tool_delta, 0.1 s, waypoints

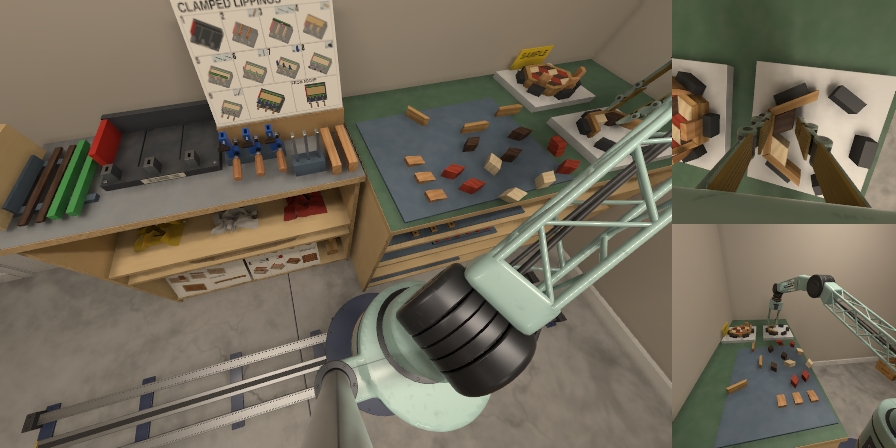R 1015 498 735, -5 98 18, 25 19 -95, 47. Base. Head -15 61. Camera 574, 0 87 49, 100 0 0

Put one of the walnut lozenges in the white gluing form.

R502492501500500499500 B500500500
